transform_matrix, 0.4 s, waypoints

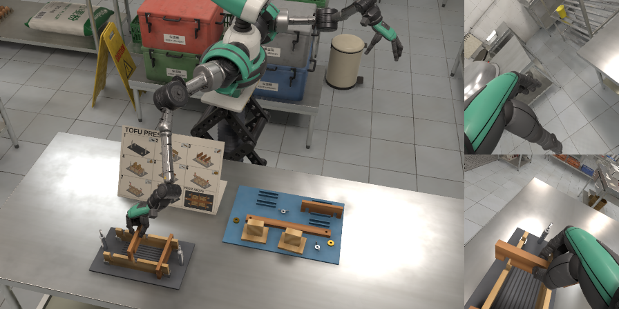R -62 -835 949, 0 -26 -97, -99 -13 4, 1, tips 15 35 124, 16 58 125, 7 45 63, -10 42 56, -22 42 51. L 573 89 1275, 0 0 -100, -100 0 0, 96, tips 15 12 123, 21 -106 124, 4 -106 125, -13 -107 122, -28 -104 102. Base. Camera 612 -1699 2330, -25 68 -69, 93 36 1
right matrix: 0.134 -0.991 -0.002 -0.062 -0.957 -0.129 -0.260 -0.835 0.257 0.037 -0.966 0.949; gripper: 0.001; thumb: 0.015 0.035 0.124; index: 0.016 0.058 0.125; middle: 0.007 0.045 0.063; ring: -0.010 0.042 0.056; little: -0.022 0.042 0.051
left matrix: 0.000 -1.000 -0.002 0.573 -1.000 0.000 -0.001 0.089 0.001 0.002 -1.000 1.275; gripper: 0.096; thumb: 0.015 0.012 0.123; index: 0.021 -0.106 0.124; middle: 0.004 -0.106 0.125; ring: -0.013 -0.107 0.122; little: -0.028 -0.104 0.102
base: 0.000 0.000 0.000

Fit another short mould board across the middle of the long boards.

right matrix: 0.134 -0.991 -0.005 -0.063 -0.956 -0.127 -0.263 -0.835 0.260 0.040 -0.965 0.933; gripper: 0.000; thumb: 0.016 0.044 0.121; index: 0.017 0.049 0.122; ring: -0.010 0.041 0.057; little: -0.021 0.041 0.051
left matrix: 0.000 -1.000 -0.003 0.574 -1.000 0.000 -0.001 0.090 0.001 0.003 -1.000 1.275
